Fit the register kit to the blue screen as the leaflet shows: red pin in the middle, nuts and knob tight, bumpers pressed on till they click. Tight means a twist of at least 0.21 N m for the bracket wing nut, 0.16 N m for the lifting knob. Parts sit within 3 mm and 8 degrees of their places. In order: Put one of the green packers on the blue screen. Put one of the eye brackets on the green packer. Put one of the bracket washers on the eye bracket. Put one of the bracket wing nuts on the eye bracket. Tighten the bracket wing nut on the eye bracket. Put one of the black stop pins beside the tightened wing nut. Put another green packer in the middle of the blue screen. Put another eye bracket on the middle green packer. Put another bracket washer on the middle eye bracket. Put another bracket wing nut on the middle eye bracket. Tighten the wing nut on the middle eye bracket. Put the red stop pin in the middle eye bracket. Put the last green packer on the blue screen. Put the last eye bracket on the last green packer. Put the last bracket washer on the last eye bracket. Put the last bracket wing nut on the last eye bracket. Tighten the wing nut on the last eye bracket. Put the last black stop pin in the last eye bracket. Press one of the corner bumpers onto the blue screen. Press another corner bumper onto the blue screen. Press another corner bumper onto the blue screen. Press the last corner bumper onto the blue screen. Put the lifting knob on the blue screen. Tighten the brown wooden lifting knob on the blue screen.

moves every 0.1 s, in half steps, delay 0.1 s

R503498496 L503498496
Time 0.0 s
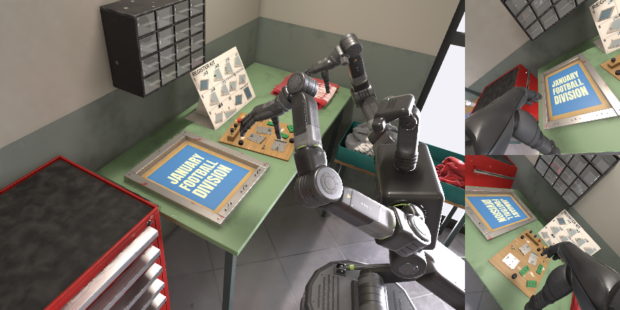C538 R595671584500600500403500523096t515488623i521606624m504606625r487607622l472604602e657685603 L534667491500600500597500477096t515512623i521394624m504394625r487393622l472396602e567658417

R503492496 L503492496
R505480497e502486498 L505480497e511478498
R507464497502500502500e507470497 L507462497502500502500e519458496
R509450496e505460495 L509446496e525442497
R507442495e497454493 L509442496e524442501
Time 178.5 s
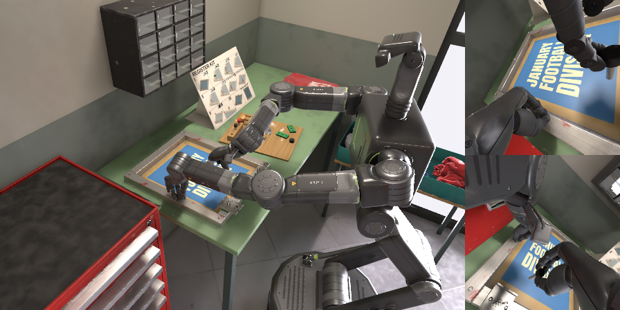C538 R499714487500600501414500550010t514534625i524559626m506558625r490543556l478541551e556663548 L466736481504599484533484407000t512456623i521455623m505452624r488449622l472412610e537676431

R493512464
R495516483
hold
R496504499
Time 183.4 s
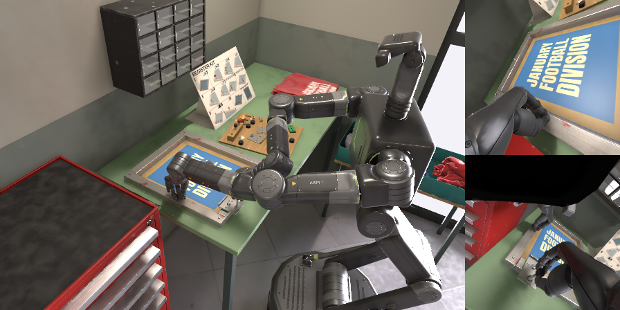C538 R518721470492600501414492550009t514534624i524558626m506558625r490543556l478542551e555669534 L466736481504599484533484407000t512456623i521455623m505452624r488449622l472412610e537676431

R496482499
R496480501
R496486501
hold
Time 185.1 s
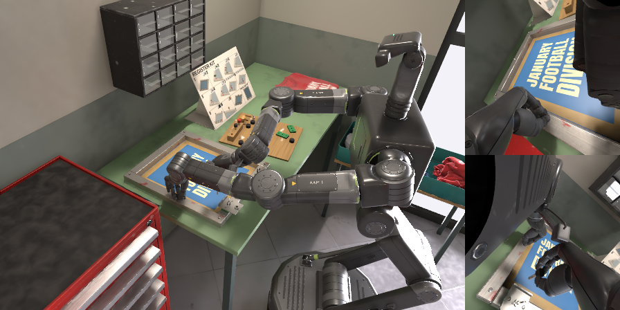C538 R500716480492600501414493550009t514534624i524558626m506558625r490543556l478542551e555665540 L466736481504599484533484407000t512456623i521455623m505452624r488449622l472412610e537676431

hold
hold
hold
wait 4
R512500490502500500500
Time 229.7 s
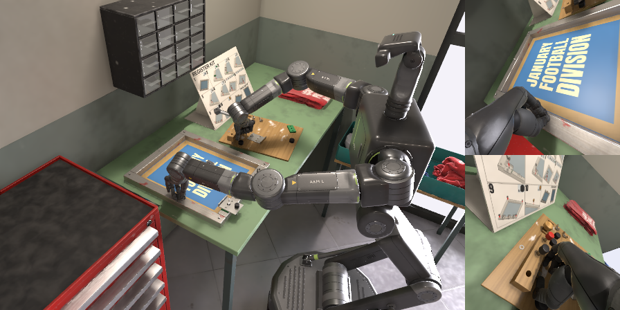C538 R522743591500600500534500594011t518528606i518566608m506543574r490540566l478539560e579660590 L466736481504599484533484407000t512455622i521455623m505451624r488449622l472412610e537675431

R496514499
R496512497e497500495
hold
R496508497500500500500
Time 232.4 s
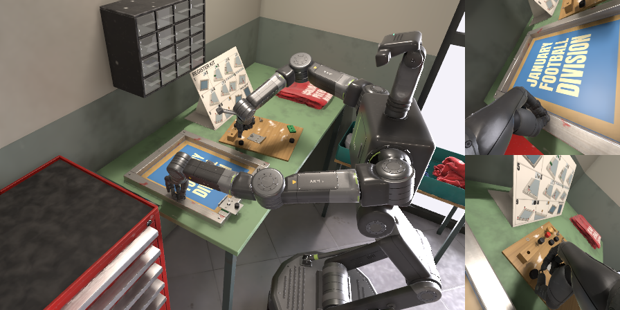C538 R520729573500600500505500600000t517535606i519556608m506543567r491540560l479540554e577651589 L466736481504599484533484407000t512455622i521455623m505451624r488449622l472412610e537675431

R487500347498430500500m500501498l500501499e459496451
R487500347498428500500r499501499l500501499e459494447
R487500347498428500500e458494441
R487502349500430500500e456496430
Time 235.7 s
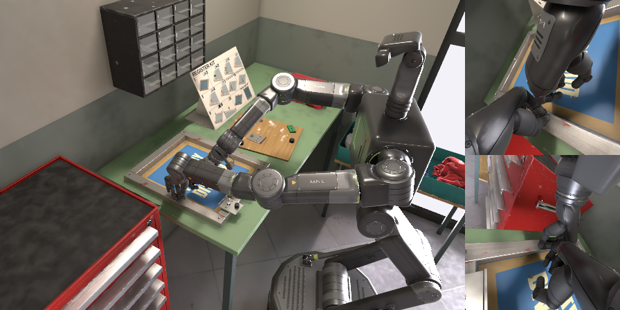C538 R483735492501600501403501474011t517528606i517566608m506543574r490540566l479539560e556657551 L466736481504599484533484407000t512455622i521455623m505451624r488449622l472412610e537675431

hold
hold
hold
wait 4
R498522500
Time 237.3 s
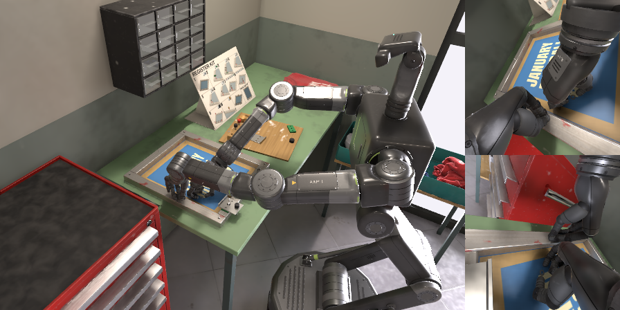C538 R483747491500600500403500474011t517528606i518565607m506543574r490540566l479539560e556664548 L466736481504599484533484407000t512455622i521455623m505451624r488449622l472412610e537675431

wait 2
R498504500t500502500i500498501
R498502500t500505500i500496501
hold
Ri500496500
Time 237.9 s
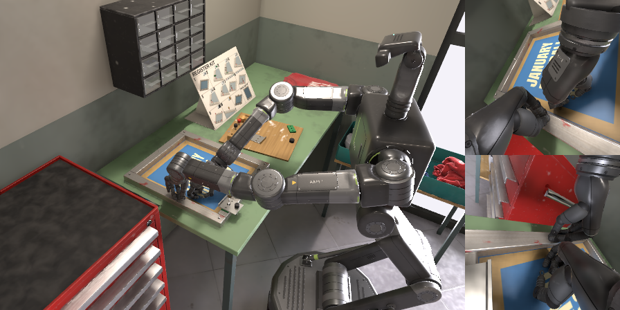C538 R483747491500600500403500474007t517531606i518563607m506543574r490540566l479539560e556664548 L466736481504599484533484407000t512455622i521455623m505451624r488449622l472412610e537675431

Rt500502500i501495500
hold
Rt500502500i500496500
Rt500502500i500496500
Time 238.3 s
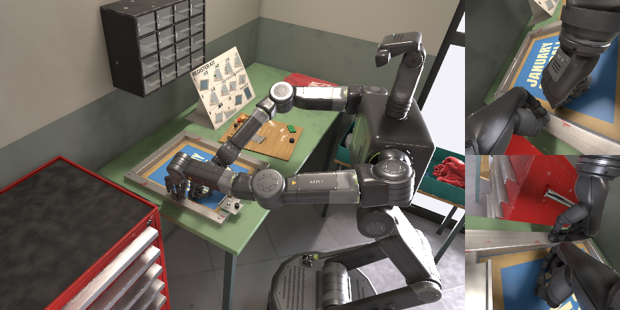C538 R483747491500600500403500474002t517534606i519558607m506543574r490540566l479539560e556664548 L466736481504599484533484407000t512455622i521455623m505451624r488449622l472412610e537675431

Rt500503500i500496500
Rt500499500i500499500
Rt501502498i501498498m500500498r500500498l500500498
R498490502i501497498m500500497r500500497l500500497
R500466502t501504498i501496499m500500497
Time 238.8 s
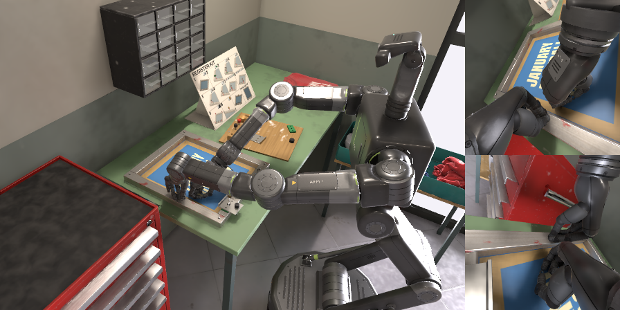C538 R483747491500600500403500474000t517534606i519556607m506543573r490540566l479539559e556664548 L466736481504599484533484407000t512455622i521455623m505451624r488449622l472412610e537675431

R509434506500510500500m500500497r500500497l501500497
R530414512500524500500m500500497r500500497e505434536
R559418524500542498500t500505498i500496498m500500497l501501498e510426541
R587446535500560498500m500500497r500500497l500500498
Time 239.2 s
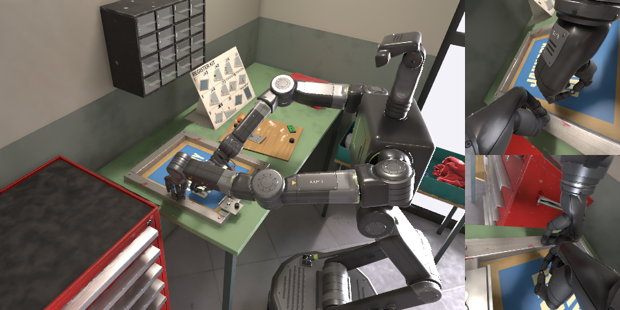C538 R486737492500600500402500480000t518534606i519556608m507543569r490540562l479539556e557657553 L466736481505599484533484407000t512455622i521456623m505451624r488449622l472412610e537675431

R600476542500570498500
R602494542500572498500m500501498r500501498l500501498
R588498538502564498500e506490513
R572502530502554498500e500494500
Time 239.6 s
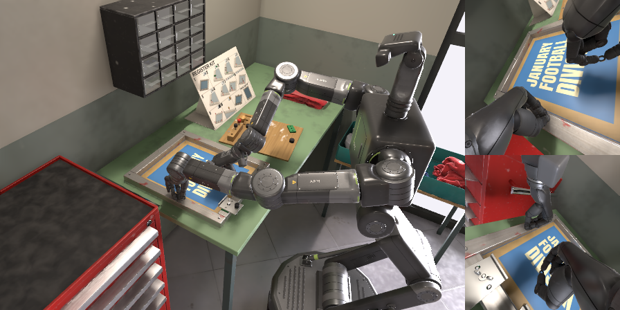C538 R504729500499600499402500522000t518534606i519556608m507543566r490540559l479540554e559649560 L466736481504599484533484407000t512455622i521456623m505451624r488449622l472412610e537675431

R551506520502540498500m500501499r499501499l500501499
R530514512500524498500
R515516505500512498500
R504512503
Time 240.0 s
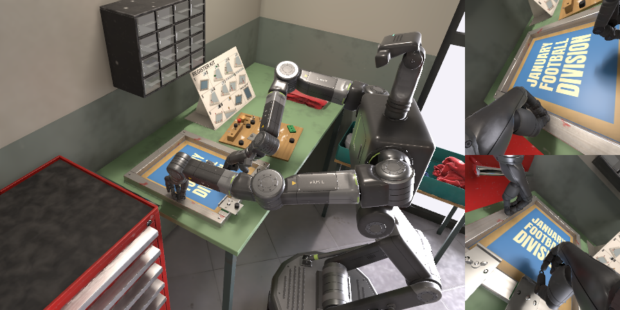C538 R515730504499600500412499548001t518534606i519556608m507545565r490541558l479541552e559649561 L466736481504599484533484407000t512455622i521455623m505451624r488449622l472412610e537675431

hold
hold
R498502500500500498500
hold
hold
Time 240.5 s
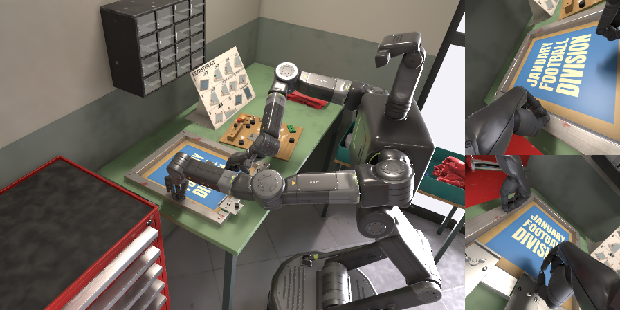C538 R516731505500600500413500550001t518534606i519556608m507545565r490541558l478541552e559650561 L466736481504599484533484407000t512455622i521455623m505451624r488449622l472412610e537675431

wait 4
R508502491
R519502485
R526504481
R524506482
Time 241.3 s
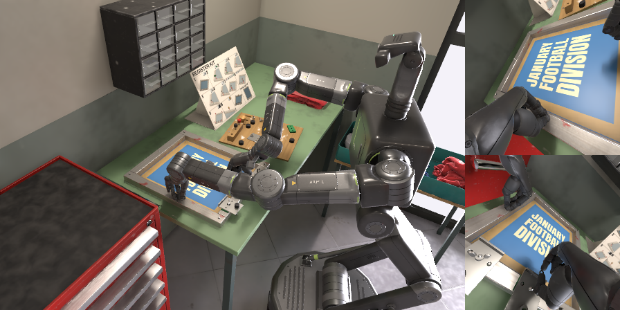C538 R519731503500600500413500550001t518534606i519556608m507545565r490541558l478541552e559650560 L466736481504599484533484407000t512455622i521455623m505451624r488449622l472412610e537675431

R521508486
R516510489
R510512490
R505512493
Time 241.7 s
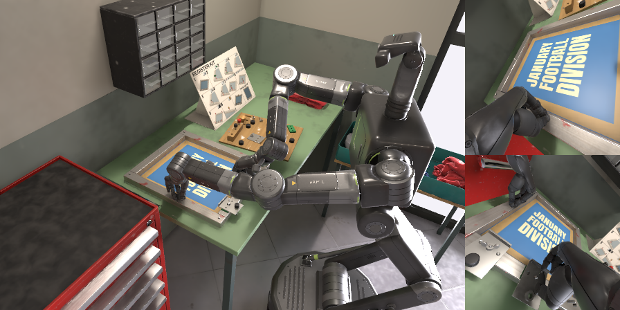C538 R523732500500600500413500550001t518534606i519556608m507545565r490541558l478541552e558652559 L466736481504599484533484407000t512455622i521455623m505451624r488449622l472412610e537675431

R501508496
hold
Rt500504498i501495497r500501499
hold
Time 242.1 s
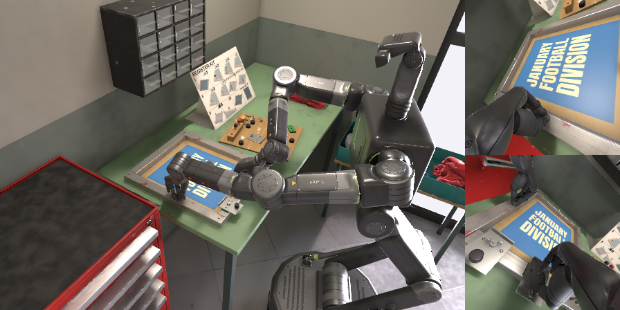C538 R524734500500600500413500550001t518534606i519556608m507545565r490541558l478541552e558653558 L466736481504599484533484407000t512455622i521455623m505451624r488449622l472412610e537675431

hold
R496506501
R496508501e499498496
R498510500
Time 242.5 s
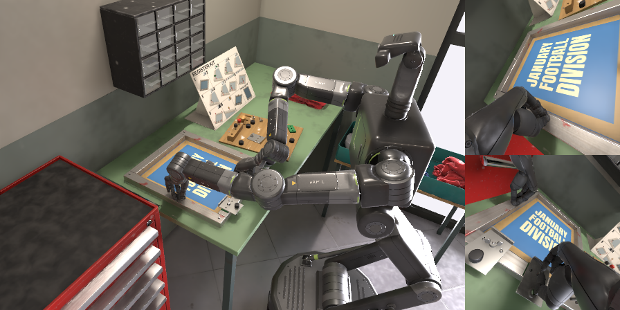C538 R524734500500600500413500550001t518534606i519556608m507545565r490542557l478541552e558653558 L466736481504599484533484407000t512455622i521455623m505451624r488449622l472412610e537675431

R498508498
hold
hold
R496502501
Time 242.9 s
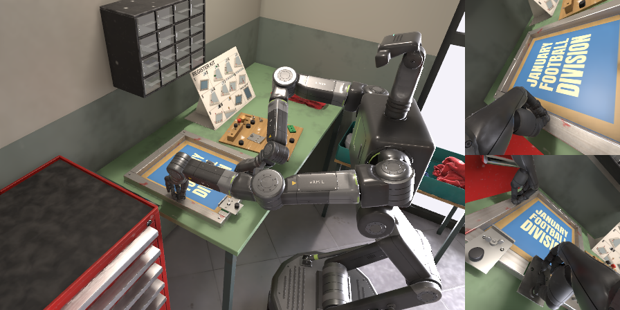C538 R524735500500600500413500550001t518534607i519556608m507545565r490542557l478541552e558653557 L466736481504599484533484407000t512455622i521455623m505451624r488449622l472412610e537675431

hold
hold
hold
Rt500503499i501497499
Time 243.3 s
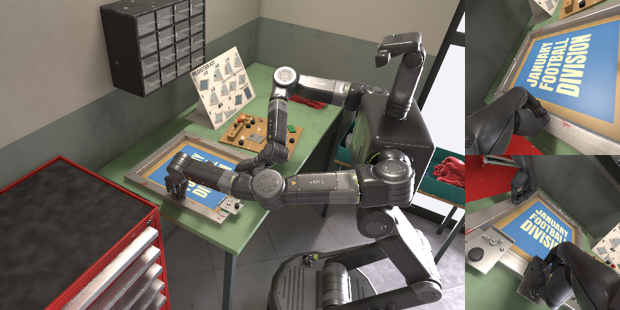C538 R524735500500600500413500550001t518534607i519555607m507545565r490542557l478541552e558653557 L466736481504599484533484407000t512455622i521455623m505451624r488449622l472412610e537675431

Rt500501500i500499500
Rt500499500i500501500
Ri499502500
Rt500498500i499503500
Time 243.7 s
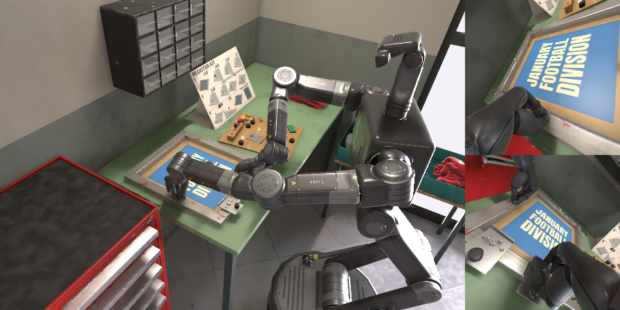C538 R524735500500600500413500550002t518533607i519555607m507545565r490542557l478541552e558653557 L466736481504599484533484407000t512455622i521455623m505451624r488449622l472412610e537675431

Rt500497500i499503500
Rt500497500i499504500
Rt500499500i499504500
hold
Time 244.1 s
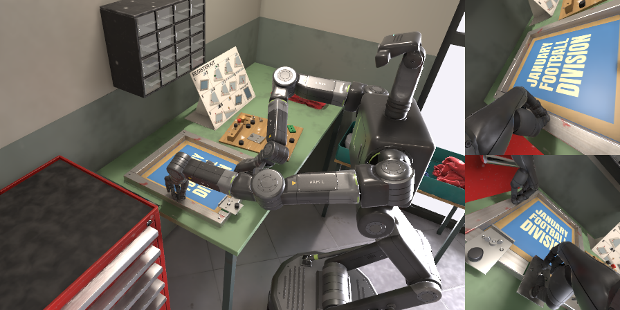C538 R524735500500600500413500550007t518530607i518559607m507545565r490542557l478541552e558653557 L466736481504599484533484407000t512455622i521455623m505451624r488449622l472412610e537675431

R496498499i500502500
R496494499
R496488499
R498484500i500501501m500499504r500499504l500500502
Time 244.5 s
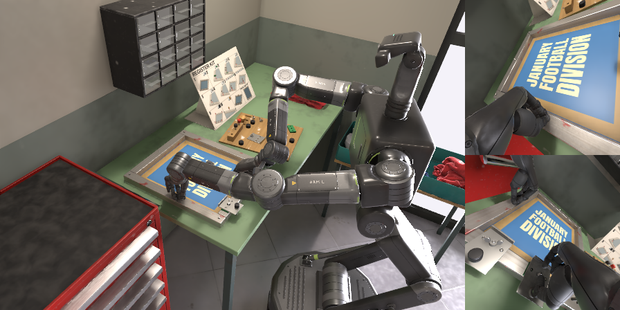C538 R524735500500600500413500550008t518531607i518562607m507545565r490542557l478541552e558653557 L466736481504599484533484407000t512455622i521456623m505451624r488449622l472412610e537675431

R498476500m500500506l500500503
R496468499m500500506l500499504
R496462499m500499505r500498504l501498505
R496464499m500499504l501498503
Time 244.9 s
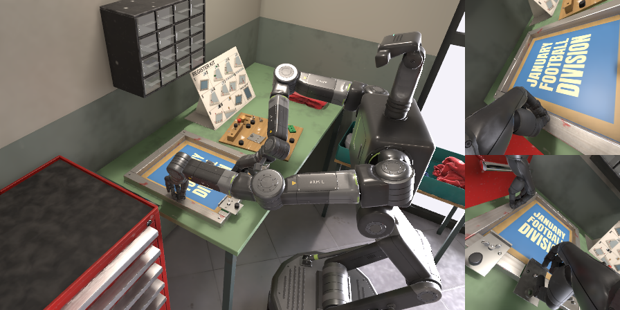C538 R524729500500600500413500550008t518531607i518563608m507545571r490541561l478541555e558650558 L466736481504599484533484407000t512455622i521455623m505451624r488449622l472412610e537675431

R496476499r500499503l501499503
Rr500500502
R498500500
Rr500501501
hold
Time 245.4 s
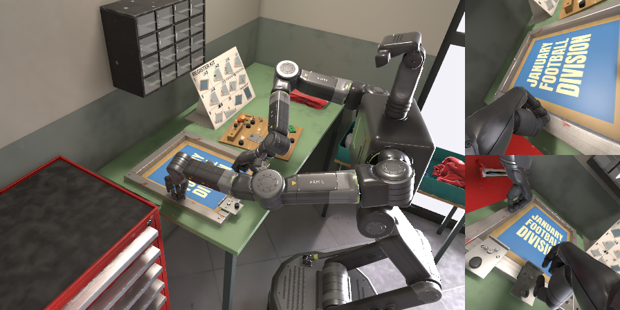C538 R524725500500600500413500550007t518531607i518563608m507544574r490540565l479539559e559648559 L466736481504599484533484407000t512455622i521456623m505451624r488449622l472412610e537675431

Rt500500501i499501502
Rt500493509i497510511
Rt501478517i497526517
Rt498465515i497535513
Rt500466507i500528505
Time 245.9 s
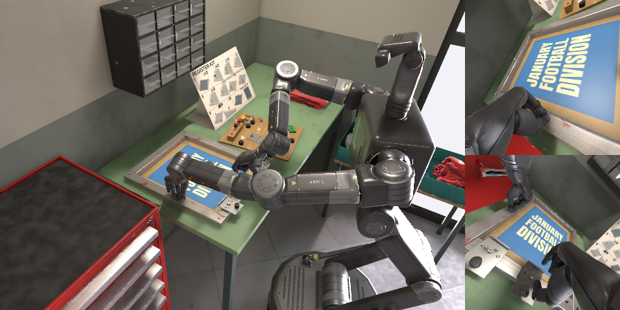C538 R524725500500600500413500550030t518517620i515581624m507544574r490540566l479539559e559648559 L466736481504599484533484407000t512455622i521456623m505451624r488449622l472412610e537675431

Rt498478500i501517498
Rt498490498
Rt498496499
hold
